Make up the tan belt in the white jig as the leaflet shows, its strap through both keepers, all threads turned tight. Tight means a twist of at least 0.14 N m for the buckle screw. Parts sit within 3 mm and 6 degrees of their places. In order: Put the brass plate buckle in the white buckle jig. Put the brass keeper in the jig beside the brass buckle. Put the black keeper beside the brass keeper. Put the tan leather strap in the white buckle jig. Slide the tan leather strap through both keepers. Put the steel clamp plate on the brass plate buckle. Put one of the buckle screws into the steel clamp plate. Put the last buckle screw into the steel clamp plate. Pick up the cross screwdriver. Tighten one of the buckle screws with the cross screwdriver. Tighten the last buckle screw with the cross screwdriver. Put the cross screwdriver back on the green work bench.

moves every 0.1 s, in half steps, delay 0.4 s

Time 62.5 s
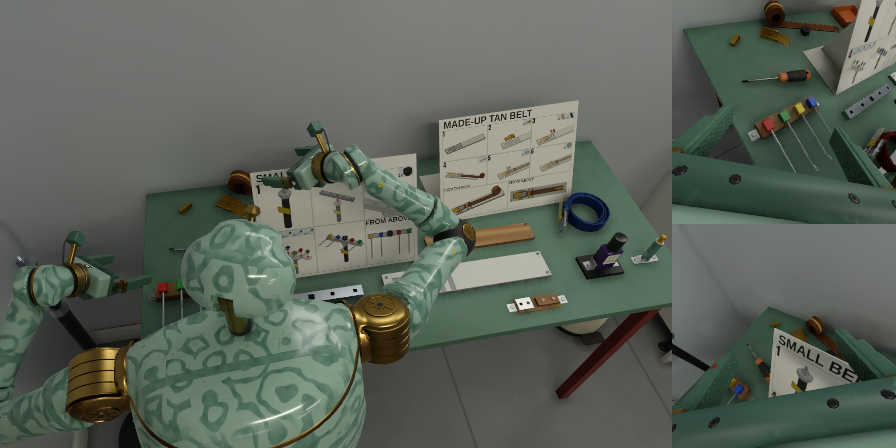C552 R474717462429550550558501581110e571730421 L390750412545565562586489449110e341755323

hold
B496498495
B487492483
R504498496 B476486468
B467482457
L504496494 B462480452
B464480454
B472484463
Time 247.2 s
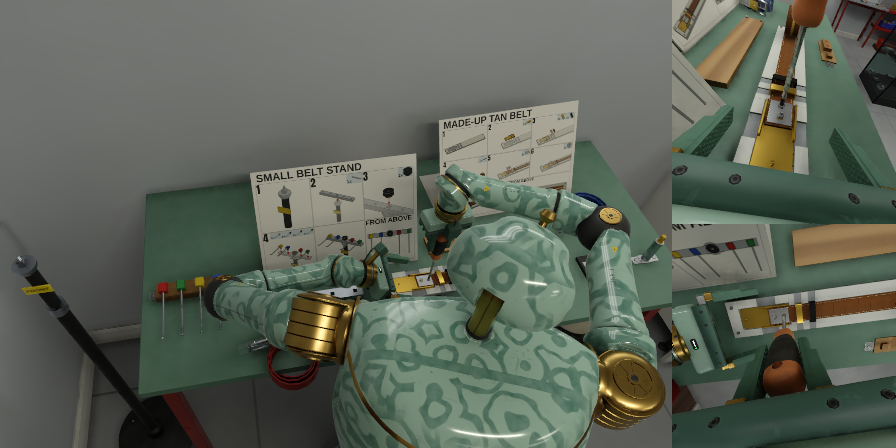C552 R569757435500600500597500525033e632695402 L557789432589542517518501402110e447745390

R502502500500516498500
R500502500500516498500
R502502498500516498500
R500498500500500500500
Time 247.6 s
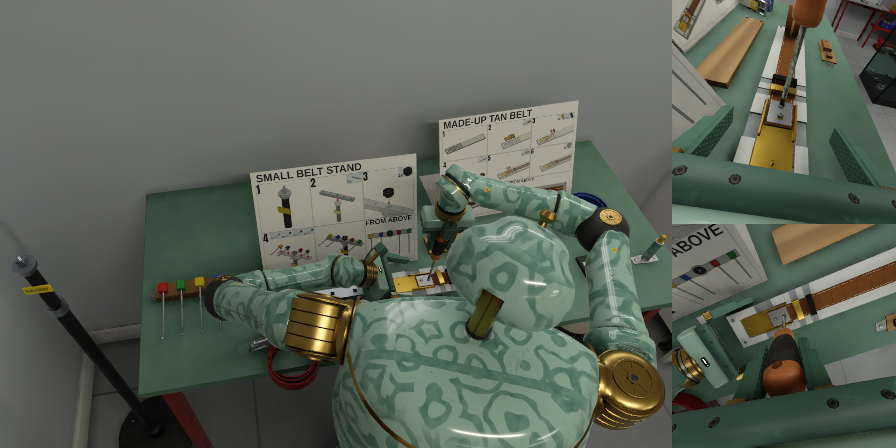C552 R569757435500600500600500502033e633696402 L557789432589542517518501402110e447745390

hold
R500498500500502500500
hold
hold
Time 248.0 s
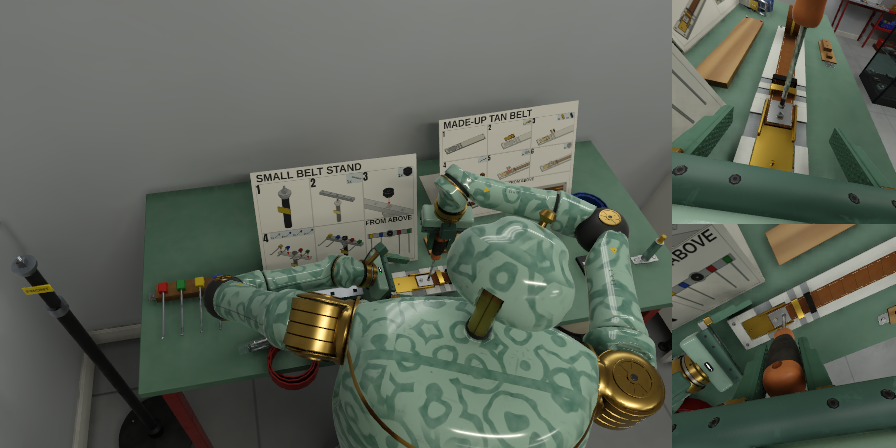C552 R569757435500600500600500497033e632697402 L557789432589542517518501402110e447745390

R500500498500504500500
R500502498500508500500
R500502500500508500500
hold
hold
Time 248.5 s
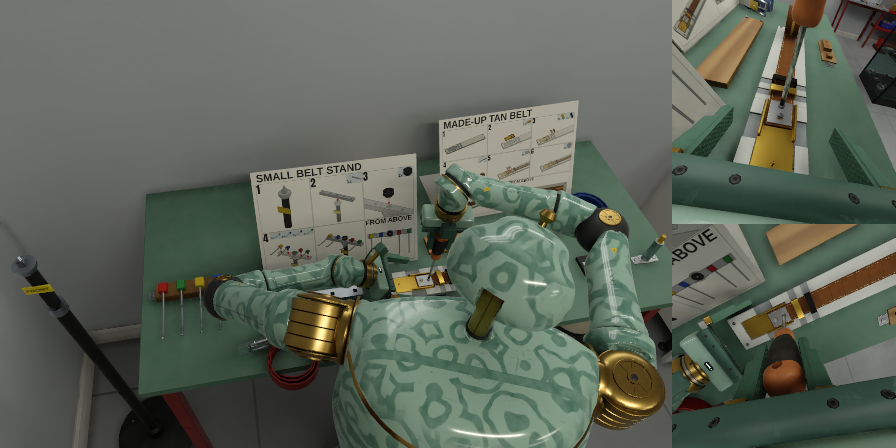C552 R569757435500600500600500497033e632697402 L557789432589542517518501402110e447745390

hold
R500500498502496500500
R500494498502486500500
R500488500500488500500
R500482500500486500500
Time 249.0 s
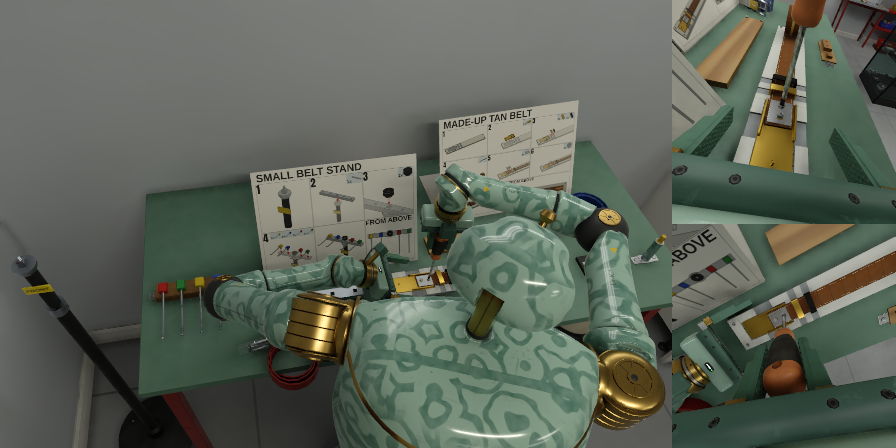C552 R569757435500600500600500497033e632697402 L557789432589542517518501402110e447745390

R498486500500452500500
R496492498500414500500
R494496497500394500500
R494496497500390500500
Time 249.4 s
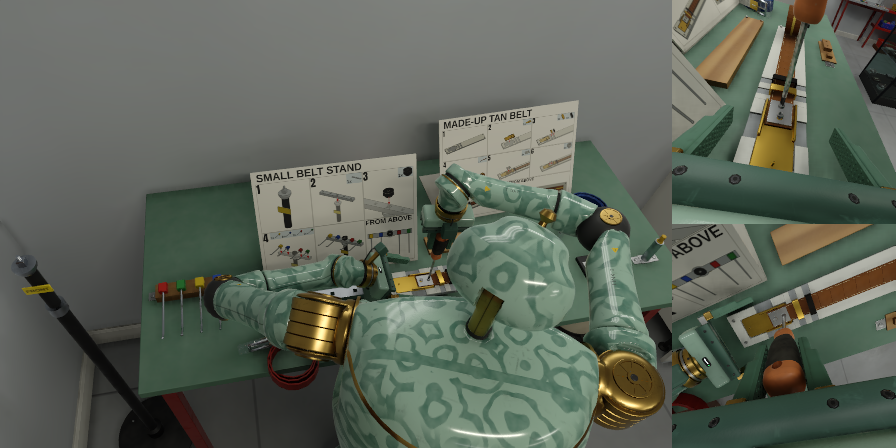C552 R569756435500600500600500503033e632696402 L557789432589542517518500402110e447745390

R494496496498392500500
R492496495498390500500
R492498495500390500500
R490498495500392502500
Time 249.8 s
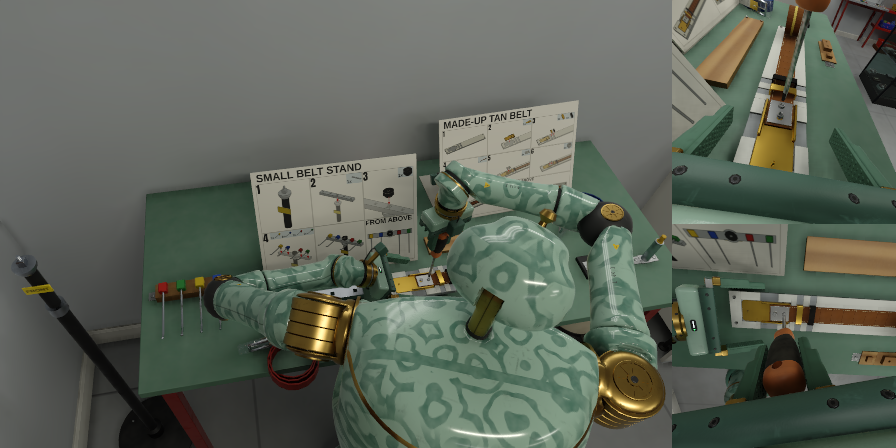C552 R568754435500600501583500555033e632691401 L557789432589542517518500402110e447745390

R492498495500390500500e492496501
R492498495500392500500e494492499
R492498495500392500500e492488499
R494498496500390500500
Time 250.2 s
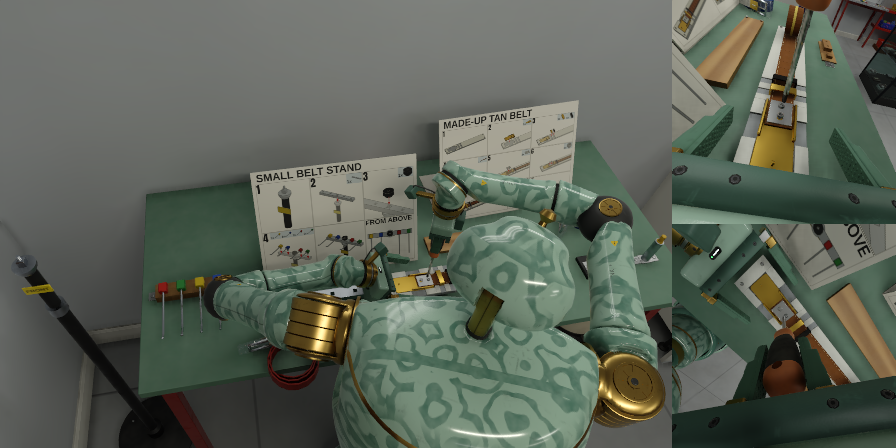C552 R566753434500600500517500599033e630687401 L557789432589542517518500402110e447745390

R496500496498390500500
R498498498498392500500
R498498498500392500500
R500500498500398500500
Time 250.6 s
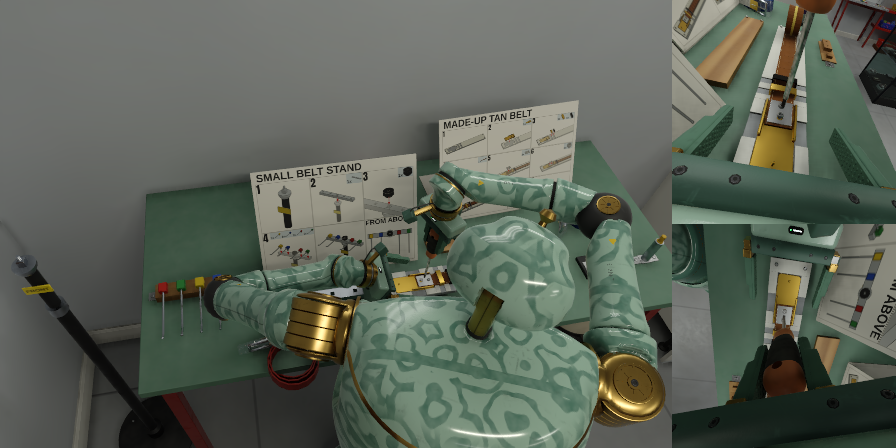C552 R565753433500600500439500579033e628685401 L557789432589542517518500402110e447745390

R500498498500434500500
hold
hold
hold
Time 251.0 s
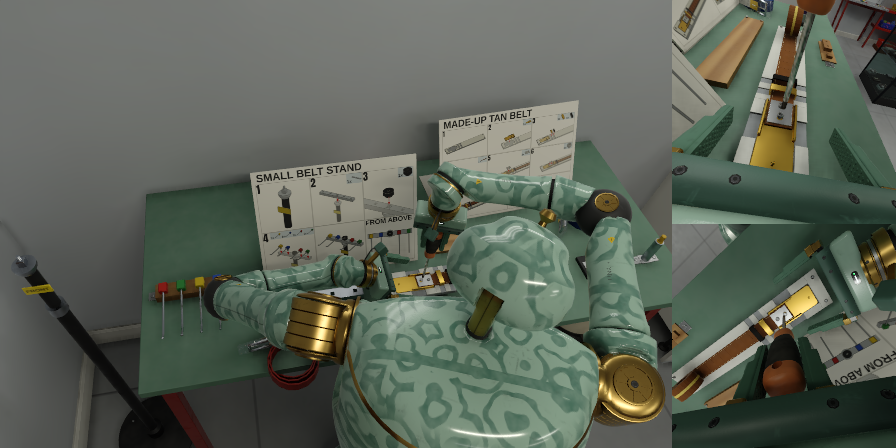C552 R564753433500600499401500510033e627683401 L557789432589542517518500402110e447745390

R500502498500500500500
R500506498
R500508498
R500506498
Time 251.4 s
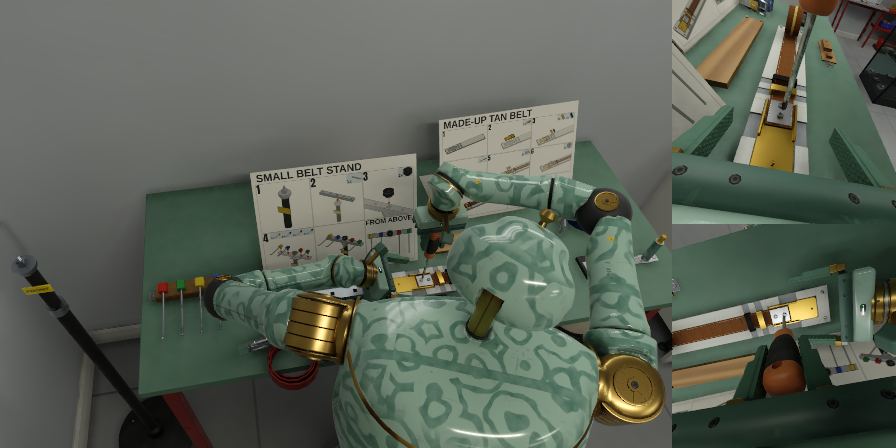C552 R564753433500600499402500481033e626682401 L557789432589542517518500402110e447745390

R500506498
R500508500500506500500
R498508500500546500500
R498510500500588500500
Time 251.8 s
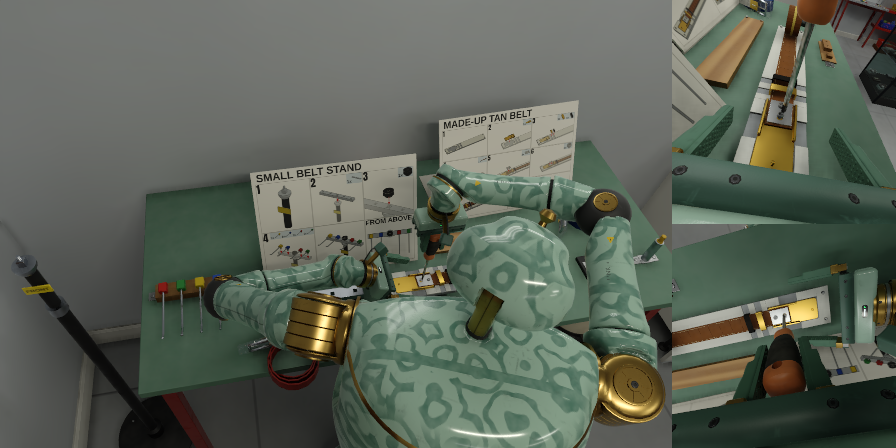C552 R564755432500600499402500481033e626683401 L557789432589542517518500402110e447745390

R498510502502610500500
R500510502502614500500e504524504
R500510502500612500500
R502510504500612500500
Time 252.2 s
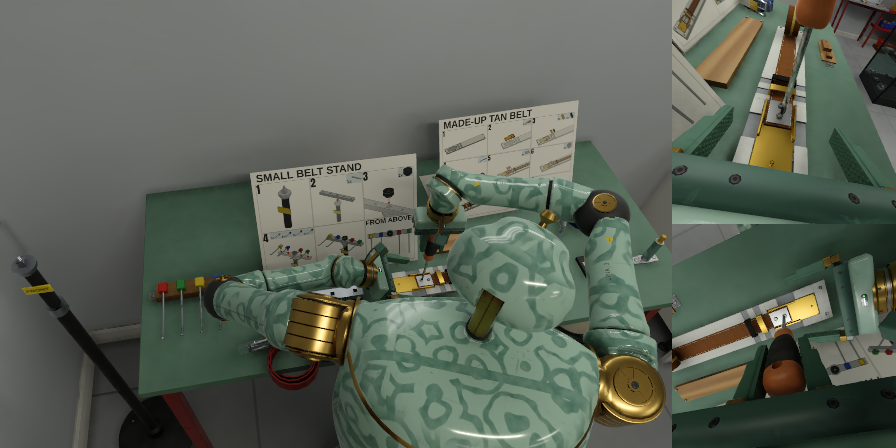C552 R564755432500600499400500504033e626683401 L557789432589542517518501402110e447745390

R502510502500614500500
R502510502500616500500
R502510502500616498500
R504510502500614498500
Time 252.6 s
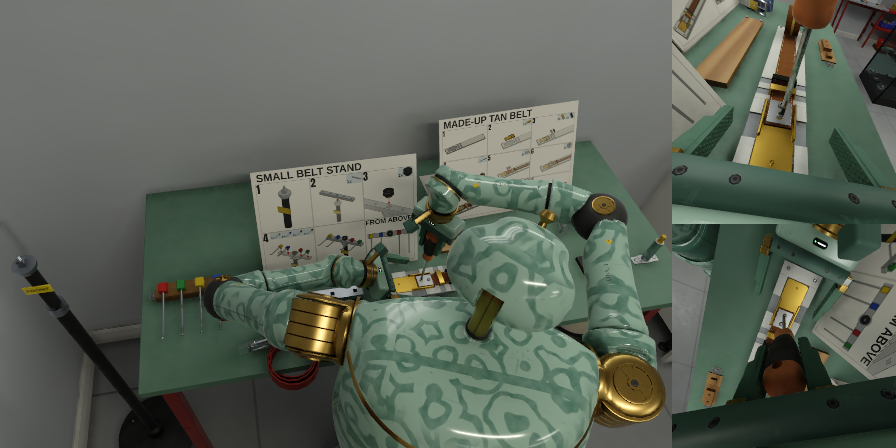C552 R563755433500600500436500576033e627686402 L557789432589542517518501402110e447745390

R504510502500614498500
R504510500500614498500e502526502
R506510501498612498500
R506510501498612500500
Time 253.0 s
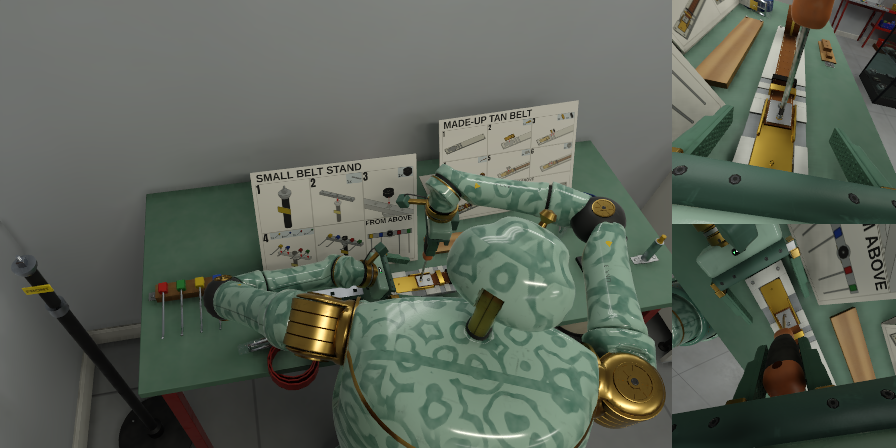C552 R563755433499600500515500599033e627689402 L557789432589542517518501402110e447745390

R506510499498616500500
R504510498498614498500
R504510496498614500500
R504510496498612500500
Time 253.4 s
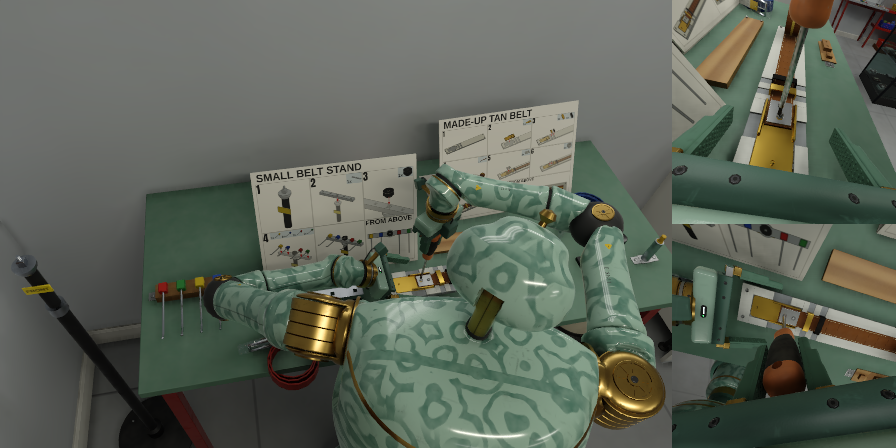C552 R563755434499600501583500555033e628693402 L557789432589542517518501402110e447745390

R504510496498614500500e502534500
R502510496496616500500e498538500
R502510496496614502500
R503510494498612502500
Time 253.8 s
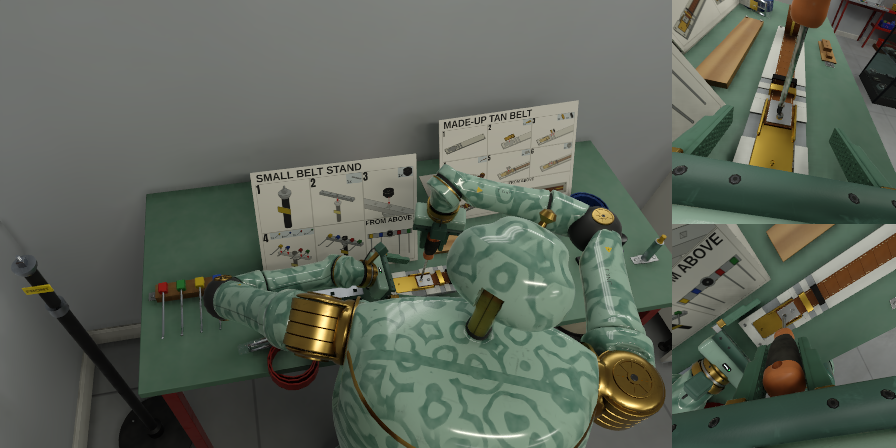C552 R564755434500600502597501474033e629697402 L557789432589542517518501402110e447745390

R501510494498614502500
R498508496498614502500
R498508496498616502500
R498508496498606502500
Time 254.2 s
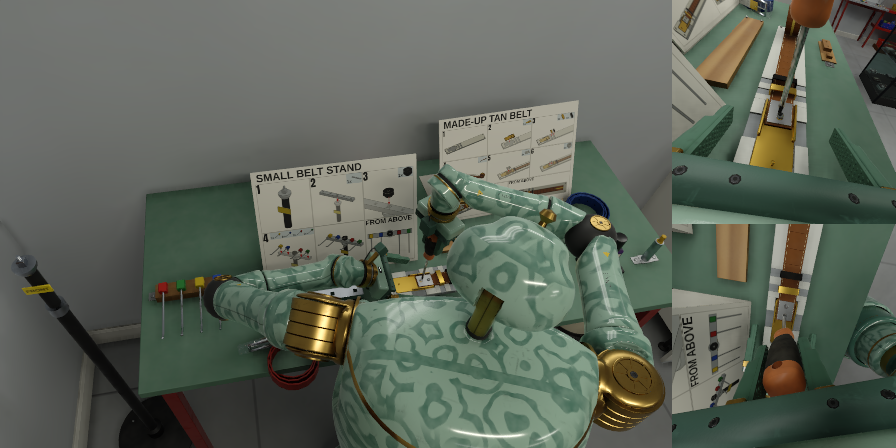C552 R565755433500600501545501411033e629702402 L557789432589542517518501402110e447745390

R498508498498566502500
R500508498498526502500
hold
hold
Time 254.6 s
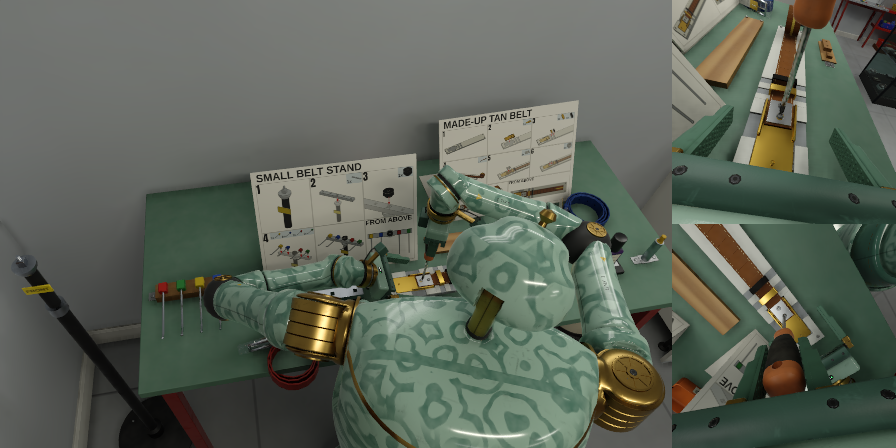C552 R564755433501600501456501410033e628709402 L557789432589542517518501402110e447745390

R500498498
R500490498
R500488500
R500492500500492500500
R500498500500454500500
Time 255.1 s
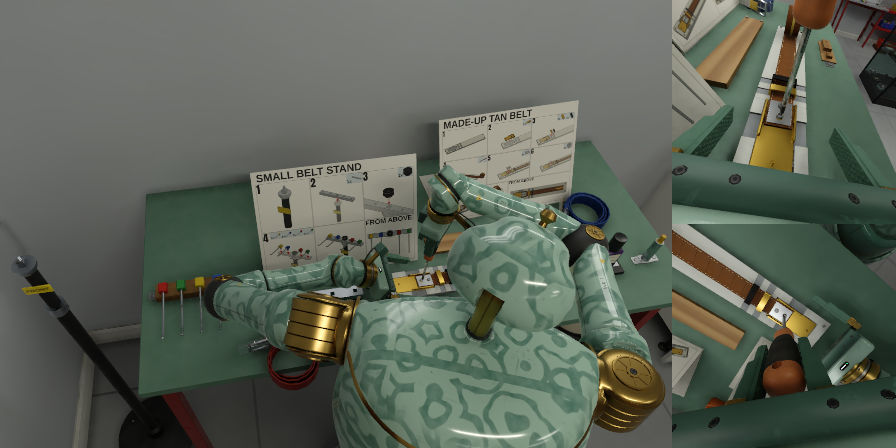C552 R565755433501600500446501416033e628710402 L557789432589542517518501402110e447745390

R500500502500414500500
R502498502500394500500
R502498502500390502500e506480501
R500498500500390502500
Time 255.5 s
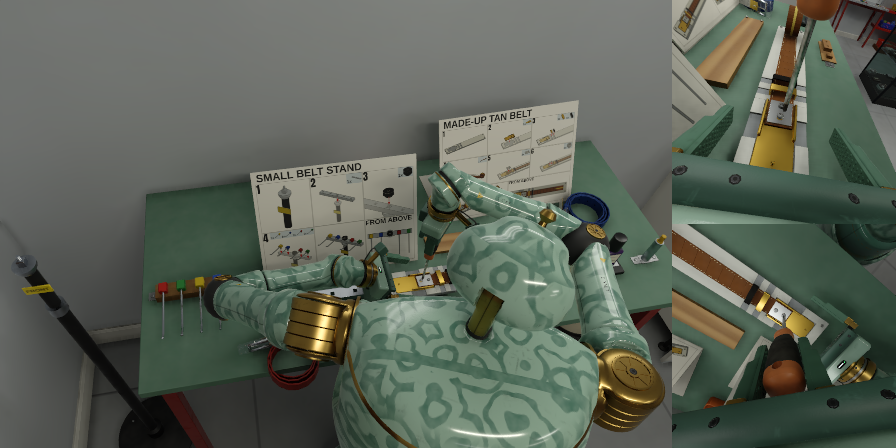C552 R564754433501600499448500415033e628709402 L557789432589542517518501402110e447745390

R500498500500390500500
R498498502500390500500
R498498502500392500500
R500498500502390500500
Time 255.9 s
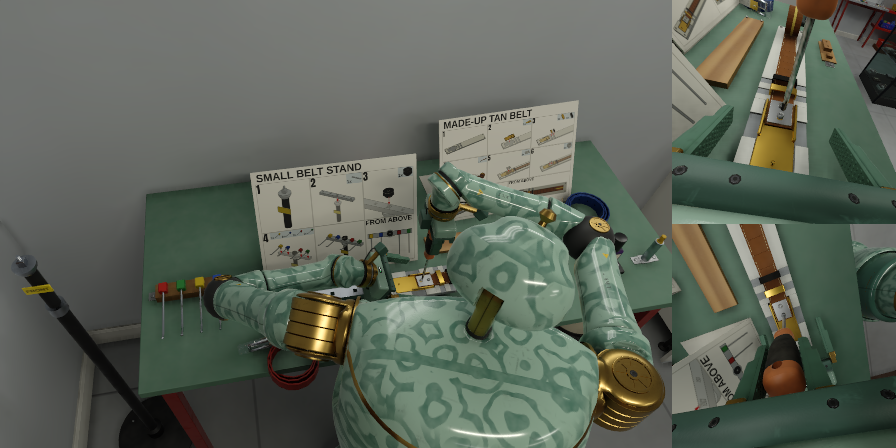C552 R565754433500600500518500402033e629704402 L557789432589542517518501402110e447745390

R500500500500390500500
R498500500500390500500
R496498500500390500500e496484500
R498498498500390500500
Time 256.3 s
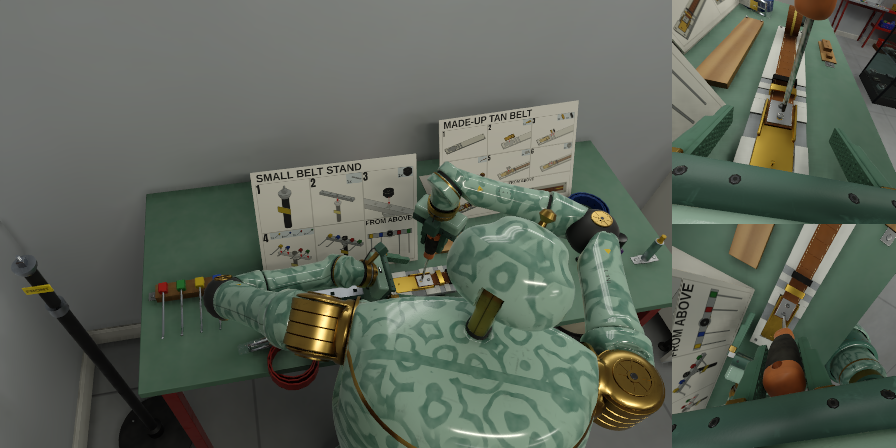C552 R564754434500600500584500446033e629698402 L557789432589542517518501402110e447745390

R498498500500392500500
R498498498500390500500
R498498498498390500500
R498498498498390500500
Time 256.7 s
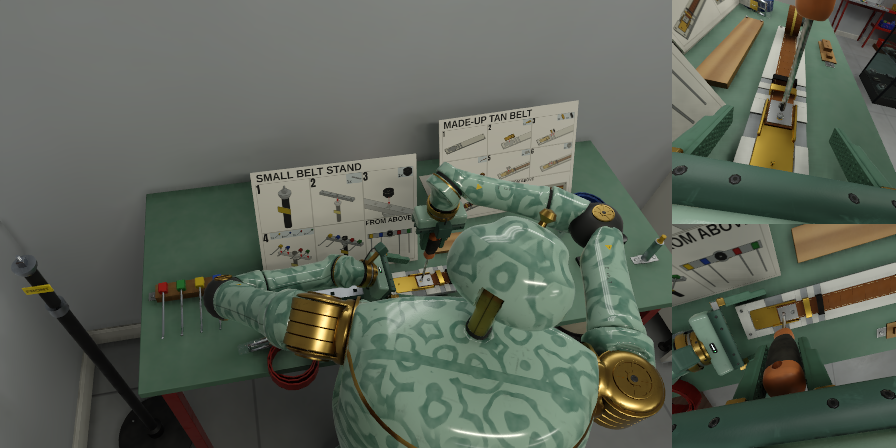C552 R564754434500600500594500535033e628693402 L557789432589542517518500402110e447745390

R500500496500392500500
R500498496500390502500e502490498
R500498496500388500500
R500498496500390500500
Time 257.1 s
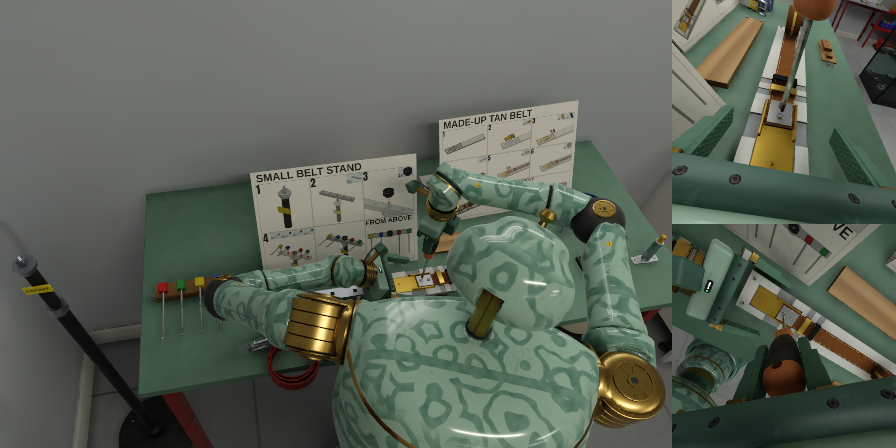C552 R563754434500600500547500588033e627689402 L557789432589542517518500402110e447745390

R500498496500390500500
R502500496498392500500
R502500498498390498500
R502498498500390500500
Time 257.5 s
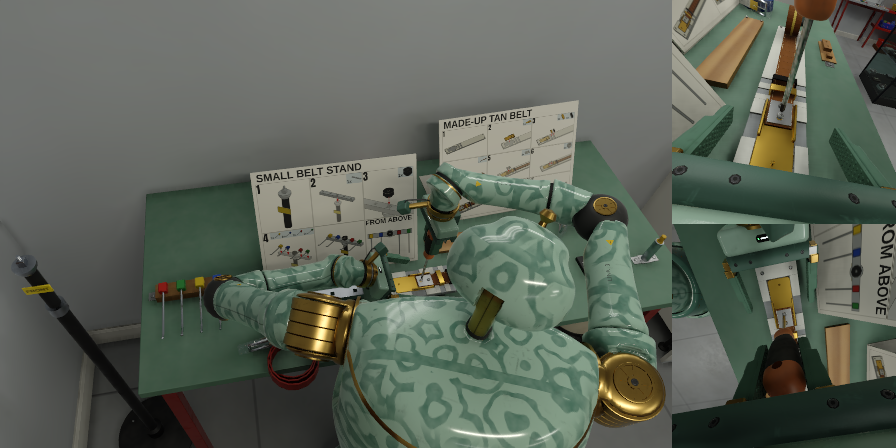C552 R563754433500600500458500591033e627686401 L557789432589542517518501402110e447745390

R502498498500396500500
R502498498500436500500
R500498500500476500500
hold
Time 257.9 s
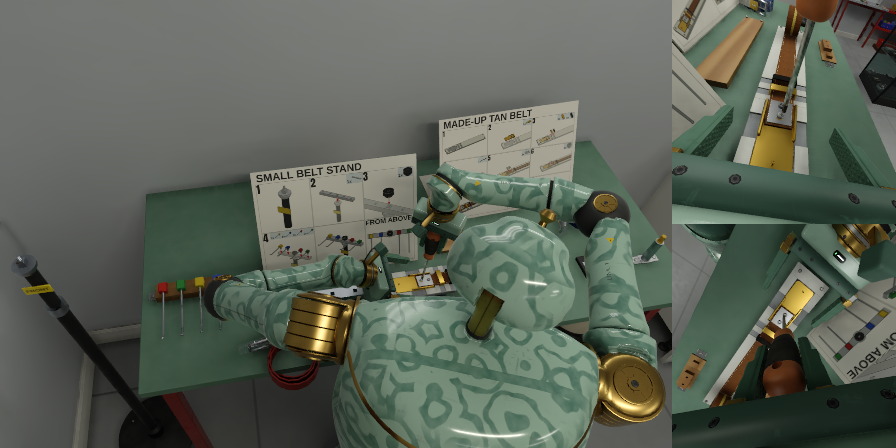C552 R564754433500600499409500540033e626684401 L557789432589542517518500402110e447745390

hold
hold
R500502500
R500504500
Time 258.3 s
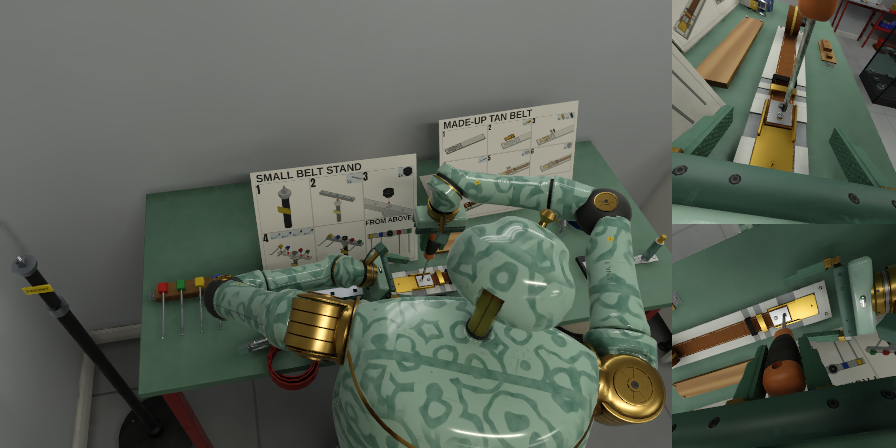C552 R564754433500600500400500491033e626682401 L557789432589542517518500402110e447745390

R500506500
R500508498
R500508498500508500500
R500506500500546500500e504516502
R498504500500586500500
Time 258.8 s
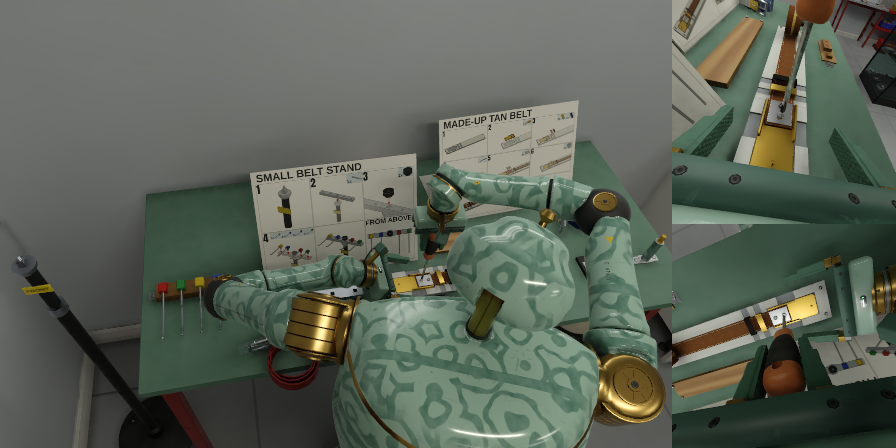C552 R564755433500600500400500492033e626683401 L557789432589542517518500402110e447745390

R498504500500606500500
R500506500500612500500
R500506500500612500500
R500504502500612500500
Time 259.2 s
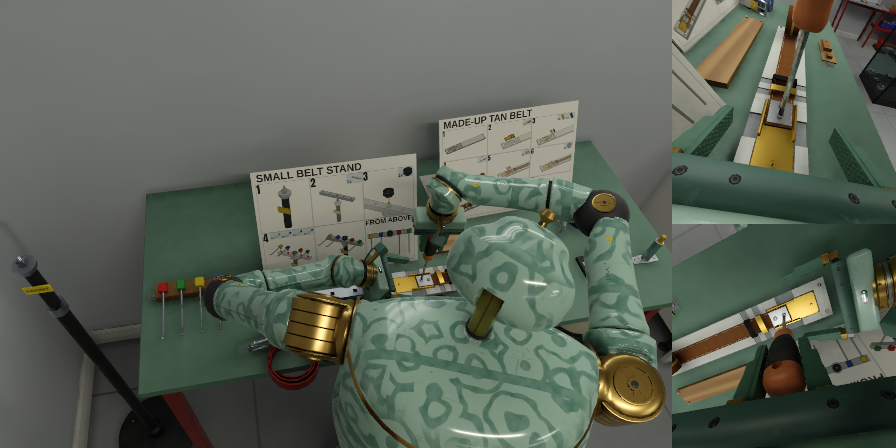C552 R564756433500600500400500506033e626684401 L557789432589542517518501402110e447745390

R500504502500610500500
R500504502500610500500
R502504502500612502500e506522503
R502504502500612502500
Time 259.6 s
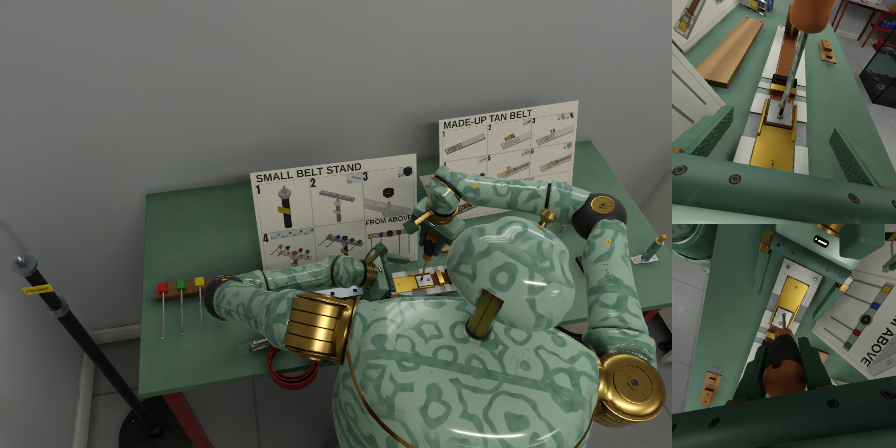C552 R563756433500600500443500582033e626687402 L557789432589542517518501402110e447745390

R502502502500612500500
R502502500500610500500
R502502500502612500500e508526501
R502502500502612500500
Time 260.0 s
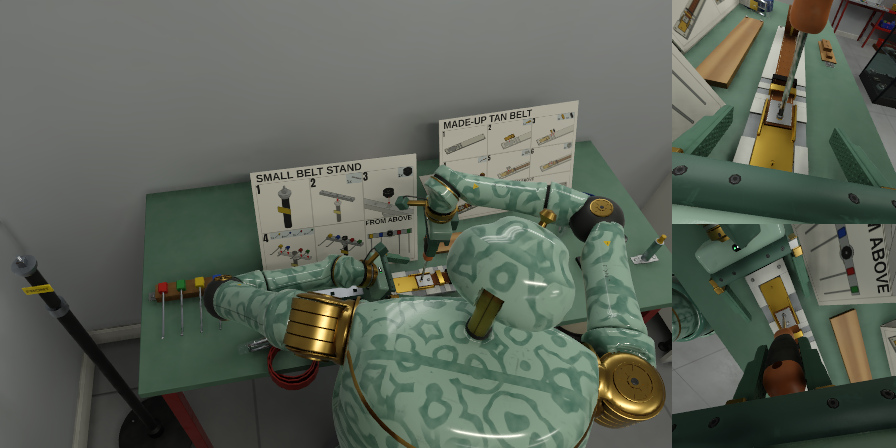C552 R563756434500600500522500598033e627691402 L557789432589542517518500402110e447745390

R502502500500610500500
R502502500500612500500
R502502500500612500500
R504502498500612500500
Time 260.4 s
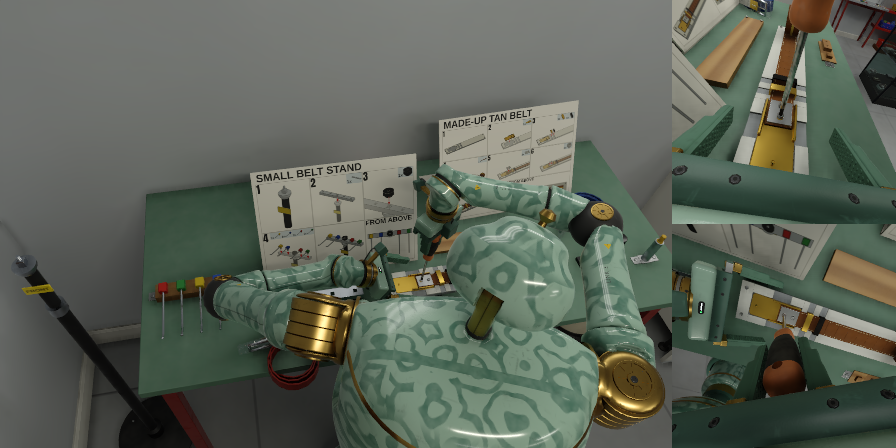C552 R564756434500600500586500550033e628695402 L557789432589542517518501402110e447745390

R504502498500612500500
R502502498500610500500
R502502498500612500500
R500502496500610500500e500532498
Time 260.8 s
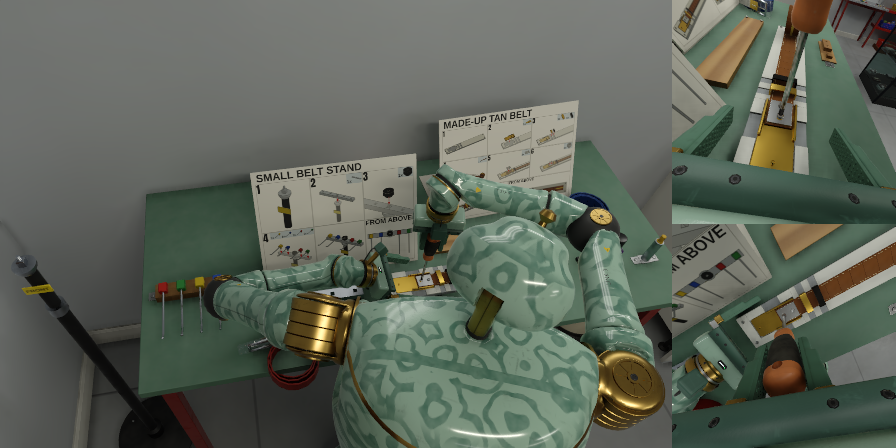C552 R564756434500600500598500481033e629698402 L557789432589542517518501402110e447745390

R500502496500610500500
R500502498500610500500
R500502498500612500500
R498502498500602500500
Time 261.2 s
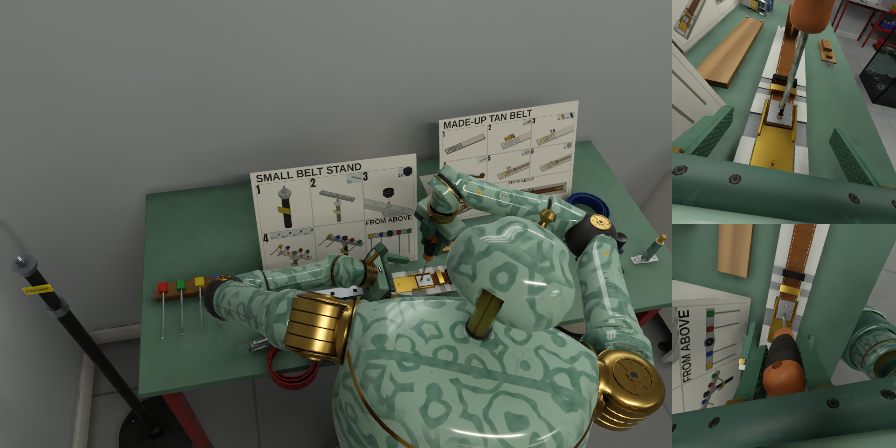C552 R564756433500600500552500414033e629702402 L557789432589542517518501402110e447745390

R500502498500564500500
R500502498500524502500
hold
hold
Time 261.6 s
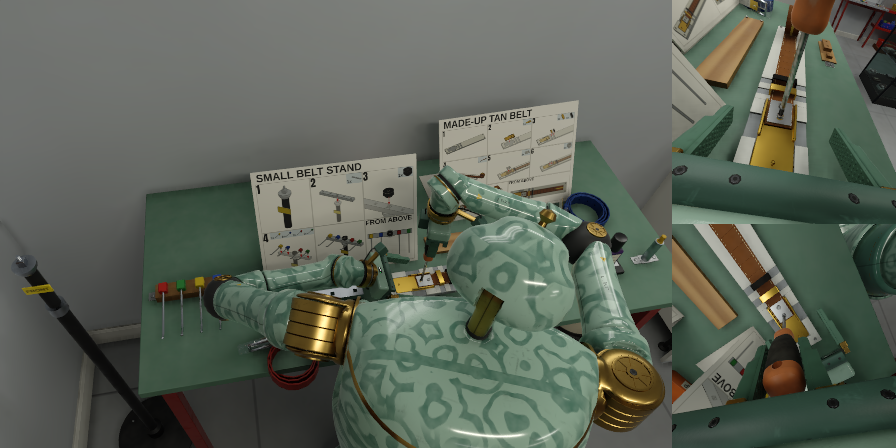C552 R564756433500600500472500404033e629708402 L557789432589542517518501402110e447745390

R500496500498492500500
R500490500498478500500
R502490500500440500500
R502494500500404500500
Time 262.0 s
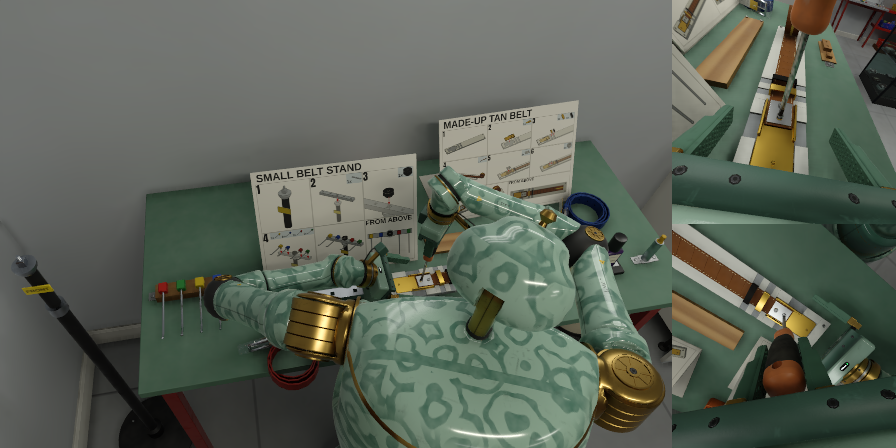C552 R564756433500600500446500416033e628710402 L557789432589542517518501402110e447745390

R502498500500388500500e502478502
R500498502500386500500
R500498502500384500500
R500498502500384500500
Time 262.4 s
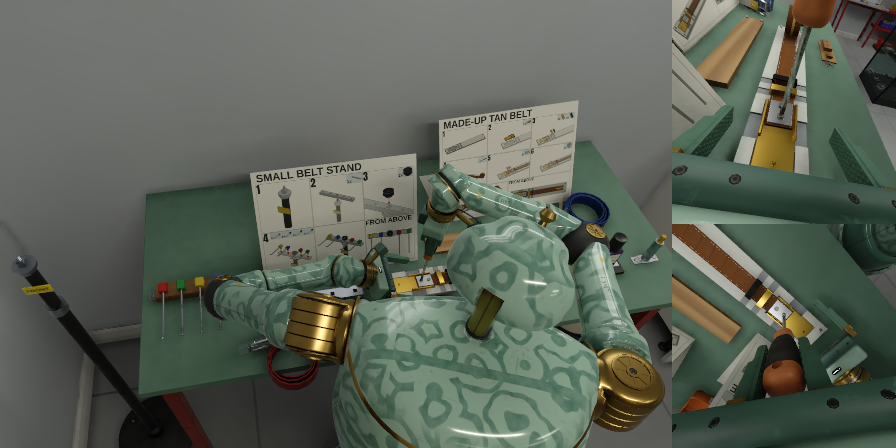C552 R564755433500600500466500406033e629708402 L557789432589542517518500402110e447745390

R500500500500384500500
R498498500500386500500
R498498502500386500500
R498498502500384500500
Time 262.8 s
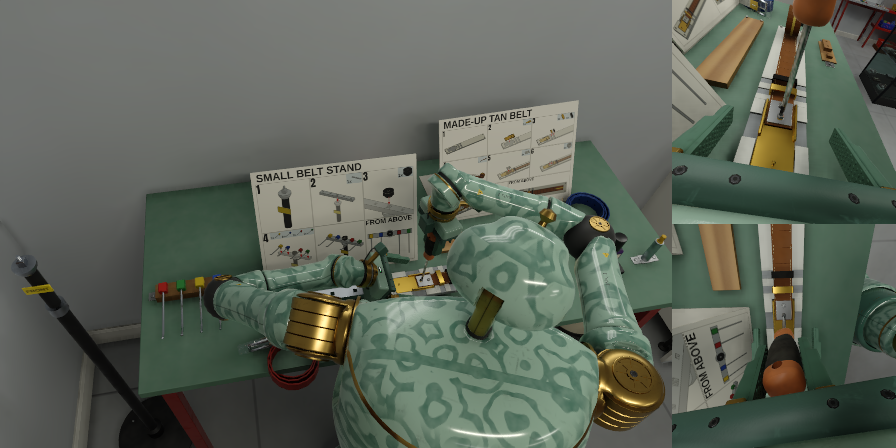C552 R565755433500600500548500412033e629702402 L557789432589542517518500402110e447745390

R498498500500382502500
R498498498500384502500e498484500
R498498498500386500500
R498498498500384500500
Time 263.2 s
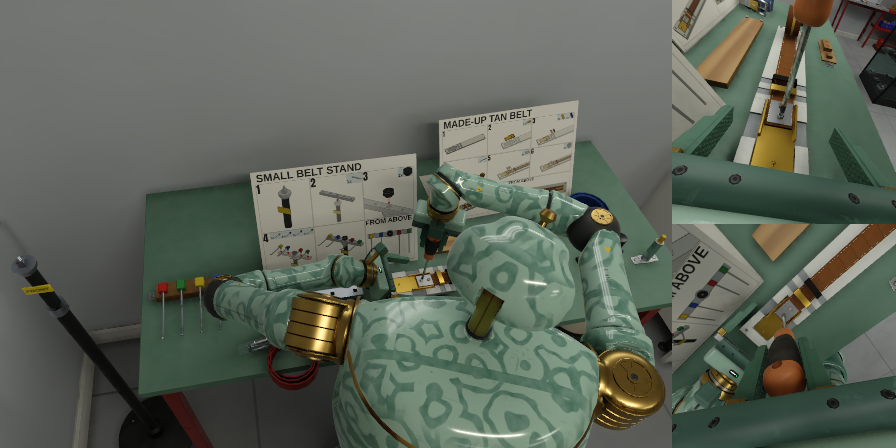C552 R564755434501600500600499490033e628695402 L557789432589542517518500402110e447745390

R498498498500384500500
R498498498500384500500
R500498496500384500500e498490500
R500498496500384500500
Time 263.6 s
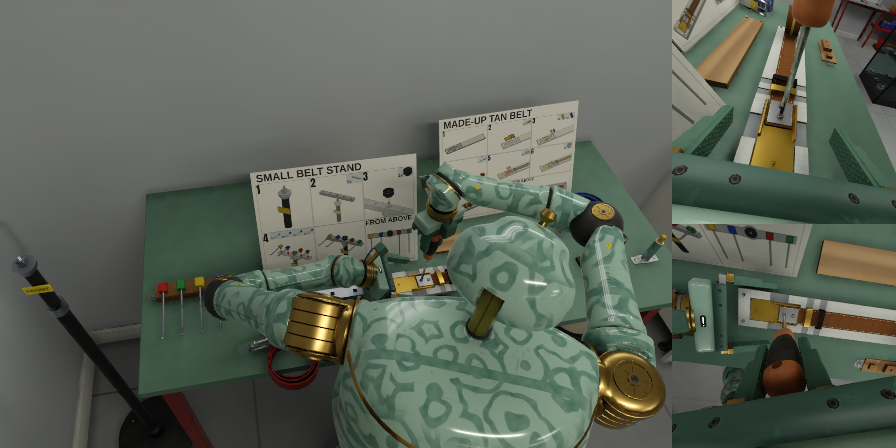C552 R564755434500600500571500570033e628691402 L557789432589542517518501402110e447745390

R500500496498384500500
R500500496498384500500
R500498496500382500500
R502498498500392500500
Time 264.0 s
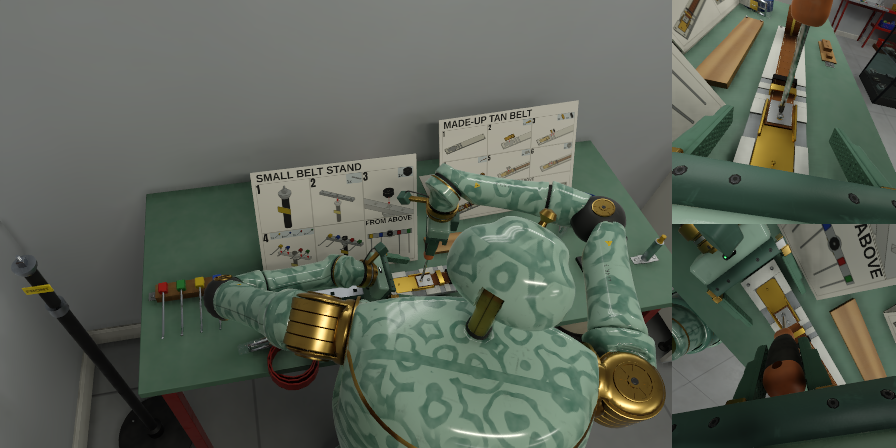C552 R563755433500600500493500600033e627688402 L557789432589542517518500402110e447745390

R502504498500432500500
R500510498500484500500
R498508500500544500500
R500504502500592500500
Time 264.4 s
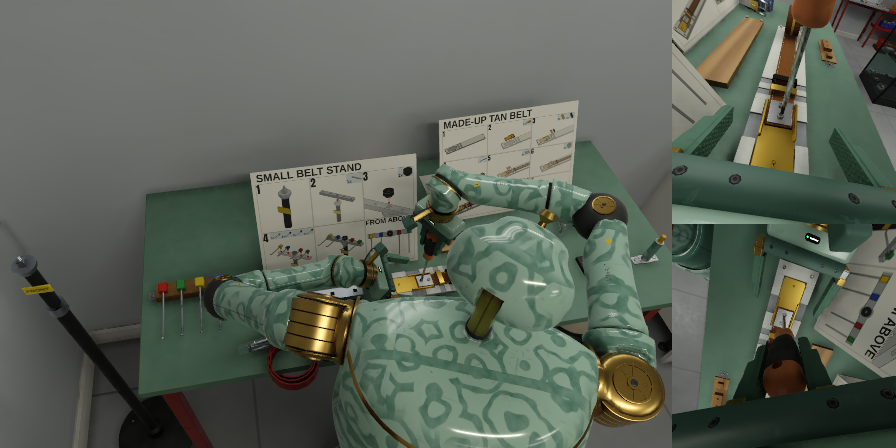C552 R563755433500600500426500568033e627686401 L557789432589542517518501402110e447745391

R500504502500614500500
R500504502500620500500e504522502
R500504502500620500500
R502504502500622500500
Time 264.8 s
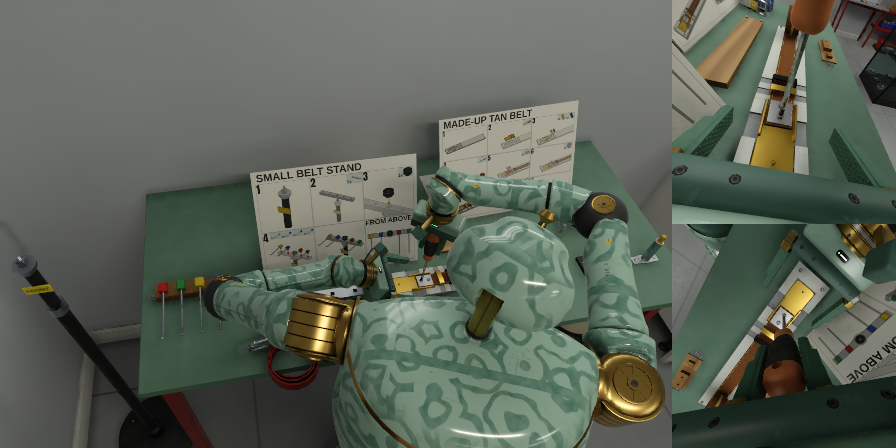C552 R563756433500600500416500555033e627686402 L557789432589542517518501402110e447745390

R502504502500618500500
R502504502500620500500
R502504500500620500500
R504504500502618500500e506530503
